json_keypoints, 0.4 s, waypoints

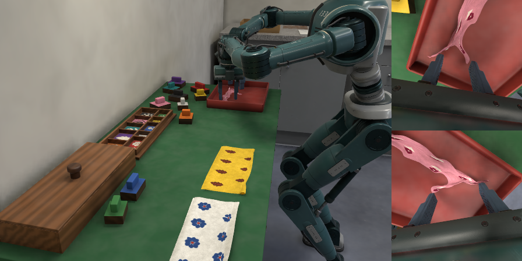R 438 -75 39, 0 0 -100, 67 -74 0, 79. L 443 100 37, -1 0 -100, -96 -29 1, 49. Base. Camera 218 1477 490, 23 -89 -40, -97 -25 0
{"right": {"points": [438.7, -75.0, 159.2, 405.1, -37.7, 39.5, 471.5, -111.6, 39.0]}, "left": {"points": [443.8, 100.3, 157.2, 409.7, 90.1, 37.6, 475.5, 109.8, 36.8]}, "base": [0.0, 0.0, 0.000]}

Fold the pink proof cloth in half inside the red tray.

{"right": {"points": [441.5, -72.6, 146.8, 409.7, -34.4, 27.0, 472.4, -110.1, 26.6]}, "left": {"points": [449.3, 95.0, 145.8, 419.4, 87.7, 26.1, 476.6, 101.8, 25.5]}}
